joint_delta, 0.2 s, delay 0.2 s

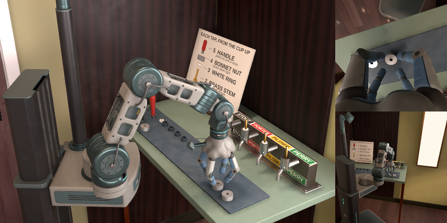R joints 71 -95 20 108 0 52 -39, 454 -10 59, 0 0 -100, 47 88 0, 50, tips 0 -35 157, 35 0 157, 0 35 157, -34 0 157. Torso joints 560. Base. Camera 382 -1356 1011, -6 88 -46, 100 6 -2

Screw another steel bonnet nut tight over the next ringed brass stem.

R499502530516500453500501i500500500m500501500r500500500 B500500500
